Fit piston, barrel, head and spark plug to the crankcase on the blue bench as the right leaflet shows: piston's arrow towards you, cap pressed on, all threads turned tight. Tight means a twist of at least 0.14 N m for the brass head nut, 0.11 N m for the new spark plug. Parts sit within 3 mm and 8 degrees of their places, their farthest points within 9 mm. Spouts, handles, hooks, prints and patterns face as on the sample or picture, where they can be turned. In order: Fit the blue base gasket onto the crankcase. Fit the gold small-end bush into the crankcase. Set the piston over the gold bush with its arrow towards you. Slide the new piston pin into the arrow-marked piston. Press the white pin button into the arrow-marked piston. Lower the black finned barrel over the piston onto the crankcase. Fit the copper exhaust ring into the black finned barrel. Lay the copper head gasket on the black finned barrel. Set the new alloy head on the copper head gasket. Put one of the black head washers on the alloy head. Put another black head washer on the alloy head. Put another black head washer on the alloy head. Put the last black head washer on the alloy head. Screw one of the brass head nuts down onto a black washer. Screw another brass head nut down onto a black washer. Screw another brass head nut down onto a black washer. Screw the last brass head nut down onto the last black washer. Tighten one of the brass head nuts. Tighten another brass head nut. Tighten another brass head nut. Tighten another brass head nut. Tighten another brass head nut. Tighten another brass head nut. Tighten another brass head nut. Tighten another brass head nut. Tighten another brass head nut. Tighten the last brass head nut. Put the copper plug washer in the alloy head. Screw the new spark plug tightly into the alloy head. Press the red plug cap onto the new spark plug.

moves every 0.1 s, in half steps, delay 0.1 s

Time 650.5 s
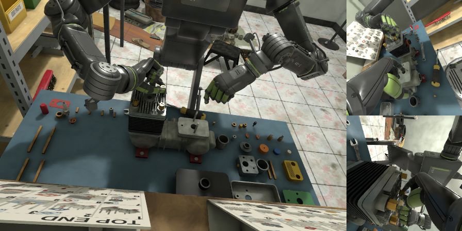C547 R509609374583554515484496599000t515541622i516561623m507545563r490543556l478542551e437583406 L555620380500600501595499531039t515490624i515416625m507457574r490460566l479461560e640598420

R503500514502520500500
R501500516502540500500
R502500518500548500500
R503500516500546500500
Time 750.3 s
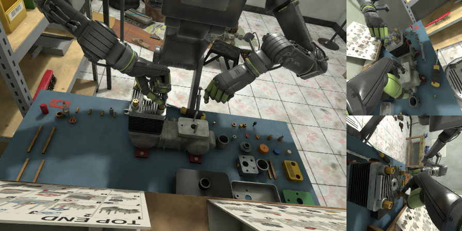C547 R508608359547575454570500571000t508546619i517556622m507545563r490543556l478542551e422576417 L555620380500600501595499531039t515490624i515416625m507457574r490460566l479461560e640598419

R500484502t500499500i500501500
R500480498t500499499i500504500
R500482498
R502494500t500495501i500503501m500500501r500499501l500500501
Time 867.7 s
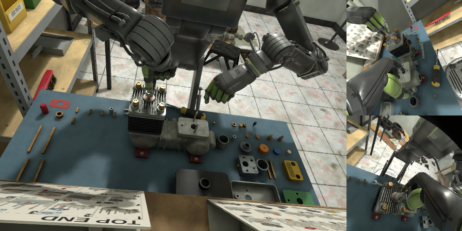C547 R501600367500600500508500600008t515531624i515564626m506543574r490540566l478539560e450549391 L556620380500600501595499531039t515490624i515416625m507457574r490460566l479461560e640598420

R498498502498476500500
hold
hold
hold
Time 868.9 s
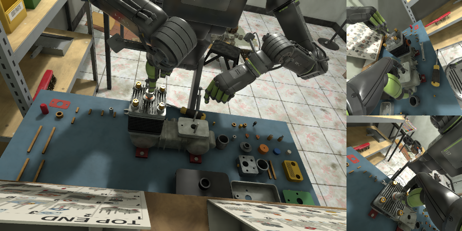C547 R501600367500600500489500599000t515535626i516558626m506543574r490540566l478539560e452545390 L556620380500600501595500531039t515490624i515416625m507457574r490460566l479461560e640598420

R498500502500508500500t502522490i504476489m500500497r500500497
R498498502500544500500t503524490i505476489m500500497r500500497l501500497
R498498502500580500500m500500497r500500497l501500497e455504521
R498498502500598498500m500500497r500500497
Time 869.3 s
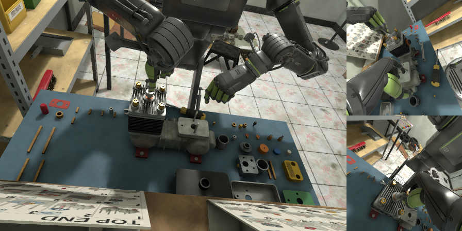C547 R501601367500600500503500600000t514537624i516556625m506543571r490540563l479540557e450546391 L556620380500600501595500531039t515490624i515416625m507457574r490460566l479461560e640598420

R498498502500602498500m500500497r500500497l500500498e432500540
R498498502500602498500m500500497r500500497l500500498
R498498502500602500500
R498498502500602500500t507523490m500500497r500501497l500501498e431490563
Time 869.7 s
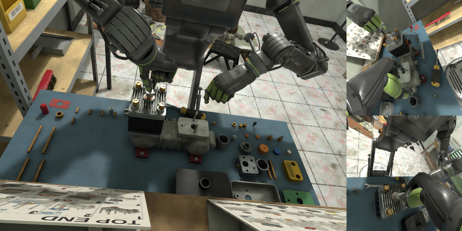C547 R501601367500600500577500564000t511537624i516556625m507544567r490540559l479540554e431546403 L555620380500600501595500531039t515490624i515416625m507457574r490460566l479461560e640598420

R498498500498600498500
R498498500498596498500t510523491m500500497l500501498
R498496502498594500500e461476552
R498496502498584500500t510523491m500501498r499501499l500501499
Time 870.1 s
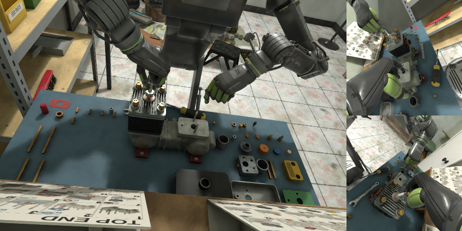C547 R501601367500600501600500504000t511537623i516556625m507544564r490541557l478541552e422544413 L556620380500600501595500531039t515490624i515416625m507457574r490460566l479461560e640598420

R498498502498574500500
R499498504500568500500e495468517
R499498504500566500500t510523491i504478490r500502499
R501498506498566502500e502504498
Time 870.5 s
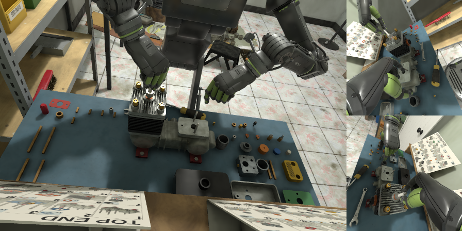C547 R500601367500600501585500447000t511537624i516556625m507545563r490542556l478542551e418538419 L556620380500600501595499531039t515490624i515416625m507457574r490460566l479461560e640598420

R501498506498566502500e500532490
R501498506500574500500e506542478
R501498506500588502500t511523490
R501498506498596502500
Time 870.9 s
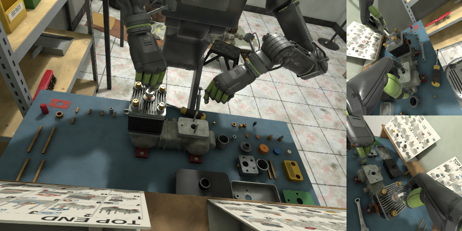C547 R500601367501600501547500412000t512538624i518556626m507545563r490543556l478542551e418542418 L555620380500600501595499531039t515490624i515416625m507457574r490460566l479461560e640598420

R503498506498600502500
R503498506498574502500t511522491i503477489
R503498504498534502500
hold
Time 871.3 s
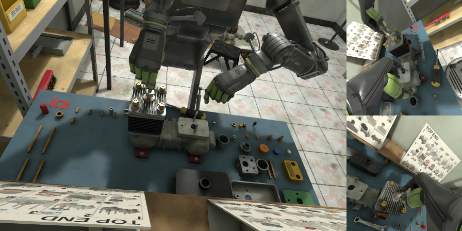C547 R500601367501600500482500402000t512538624i517556626m507545563r490543556l478542551e429542406 L555620380500600501595499531039t515490624i515416625m507457574r490460566l479461560e640598420

hold
Rt509522491i504479491
R505498503t504511496i502489496
R505498503500492502500t499500500i500501500
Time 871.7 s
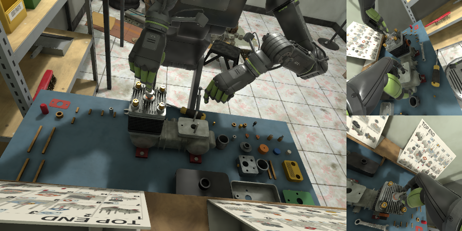C547 R499601367501600499478499402000t516537624i516556626m507545563r490543556l478542551e430542405 L555620380500600501595499531039t515490624i515416625m507457574r490460566l479461560e640598420

R505498503500456502500t499498500i500502500
R502498502500418502500t500496500i500503500e444502558
R498498502500406500500t500494500i499505499m500499503r500498502l500499502
R498496502500408500500m500499504r500499504l500499503e456500556
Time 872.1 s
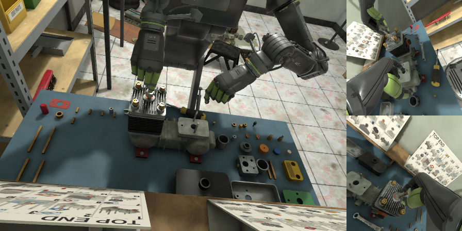C547 R500601367500600500509500400003t514534624i516560626m507545563r490543556l478542551e424543411 L556620380500600501595500531039t515490624i515416625m507457574r490460566l479461560e640598420

R500498500500414500500m500498506r500498507l501497504
R502498500500422498500t501499500i500501500m500500507l501499505
R502496500498428498500r500500504e492500512
R500496500498428500500m499501504r500500502l500500503
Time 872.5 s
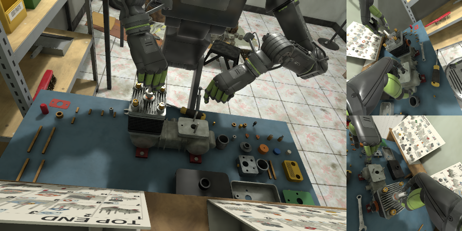C547 R500601367500600501568501426009t514530624i515564625m507543569r490541562l479539556e417543419 L555620380500600501595499531039t515490624i515416625m507457574r490460566l479461560e640598420

R500498502500426500500r500500502e506504489
R501500504500424500500m500500502
R502498502500418500500r500500501l501500501
R502496502500410500500m500500501r500499501e537518450
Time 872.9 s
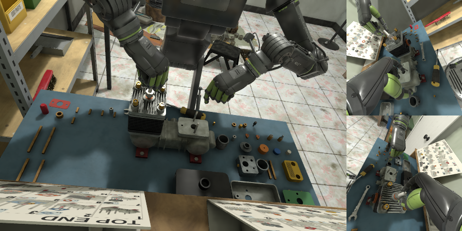C547 R500601367499600500596501473009t515530624i515564625m506543573r490541565l478539559e418544417 L555620380500600501595499531039t515490624i515416625m507457574r490460566l479461560e640598420

R503498504500404500500
R503498504500400500500
R503498504500398500500e567506436
R503498504500398500500
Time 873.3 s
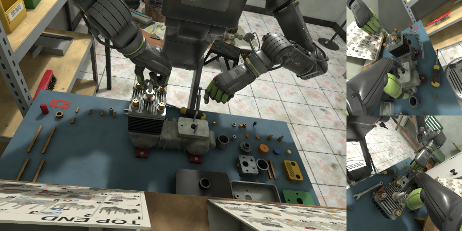C547 R500601367500600500586500551009t515530624i515564625m506543574r490540566l479539559e431549403 L555620380500600501595499531039t515490624i515416625m507457574r490460566l479461560e640598419

R502498502500398500500
R500498502498398500500e576496450
R501498504498398500500
R498498502498404502500e567466468
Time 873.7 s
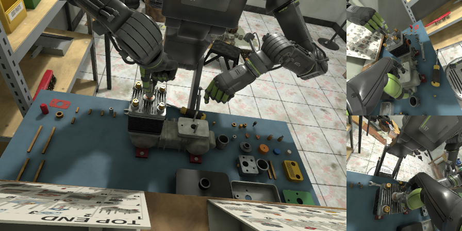C547 R501601367501600501535499594009t515530624i515564625m506543574r490540566l479539559e443549394 L556620380500600501595499531039t515490624i515416625m507457574r490460566l479461560e640598419

R498500502500438502500
R498496502498476502500
hold
hold
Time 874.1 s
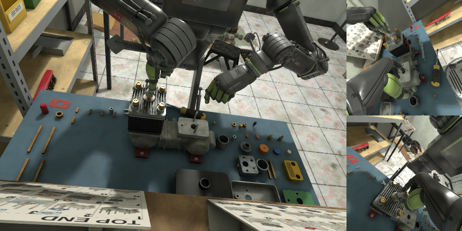C547 R501600367500600500488500599009t515530624i515564625m506543574r490540566l479539559e452544390 L556620380500600501595500531039t515490624i515416625m507457574r490460566l479461560e640598420

hold
hold
Rt500504500i500496500
hold
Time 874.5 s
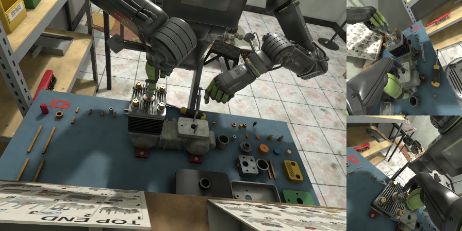C547 R500600367500600500489500599008t515531624i515563625m506543574r490540566l479539559e452544390 L556620380500600501595499531039t515490624i515416625m507457574r490460566l479461560e640598420

Rt500504500i500496500
Rt500504500i501496500
Ri501496500
Rt500499500i501496500
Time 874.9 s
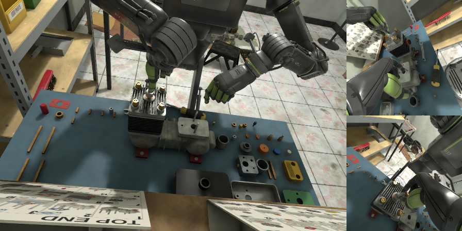C547 R501600367500600500489500599001t515535624i516559625m506543574r490540566l479539559e452544390 L556620380500600501595499531039t515490624i515416625m507457574r490460566l479461560e640598420

Rt500504499i500497499
R500498502500508500500t501513496i501488496m500500498r500501498l500500498e500498500
R500500500500544498500t502522491i503481491m500500497r500500497e478498511
R498500500500580498500t503524490i504479490m500500497r500500497l501500497
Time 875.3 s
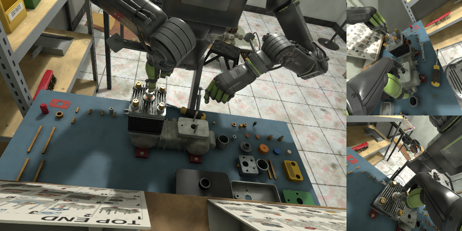C547 R501601367500600500503500600000t515537624i516557625m506544572r490540564l479539558e450544391 L556620380500600501595500531039t515490624i515416625m507457574r490460566l479461560e640598420

R498498502500598500500i504478490m500500497r500500497e436504535
R498498502500600500500t504522491m500500497r500500497l501501498
R498498502500602500500m500500497r500500497l500500498e427498551
R498498502500602498500t506522491m500500497r500500497l500500498
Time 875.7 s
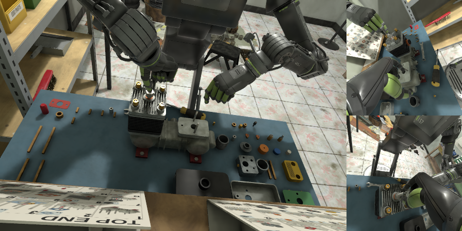C547 R501601367500600500570500571000t512537623i518556625m506544569r490540561l479540555e436544400 L555620380500600501595500531039t515490624i515416625m507457574r490460566l479461560e640598420

R498498502500600498500e431490563
R498498502500600500500t510522491m500500497r500501497l500501498
R498498502498598500500e449478561
R498498502498594500500t512522491m500500497l500501498
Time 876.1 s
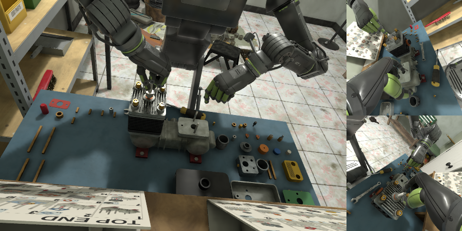C547 R501601367500600501599500513000t510538623i518555625m506544566r490541558l479540553e425542409 L556620380500600501595500531039t515490624i515416625m507457574r490460566l479461560e640598420

R498498502498582498500e478460541
R498498502498568498500t512522491m500501498r499501499l500501499
R499498504500560500500
R501498504500558502500
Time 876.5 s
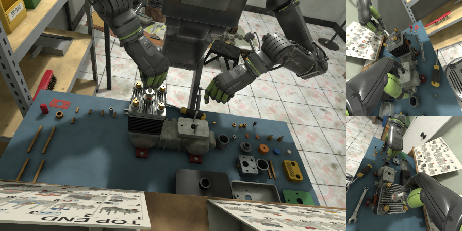C547 R500601367501600501587500450000t511538623i518556625m506545563r490542556l478541551e419533419 L555620380500600501595499531039t515490624i515416625m507457574r490460566l479461560e640598420

R501500506500560502500t513522491r500502499e502490502
R501500506500562502500e497522494
R501500506500564502500e497538486
R501500506498578502500t514523491e510542469
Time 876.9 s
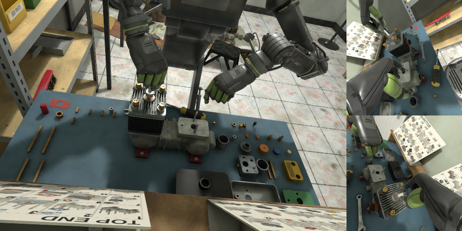C547 R500601367500600501555501416000t511538623i518556625m506545562r490543556l478541551e419535419 L555620380500600501595499531039t515490624i515416625m507457574r490460566l479461560e640598420

R501500506498592502500
R503500506500598502500
R503500506500594502500
R505498505498558502500t513523490i502479490
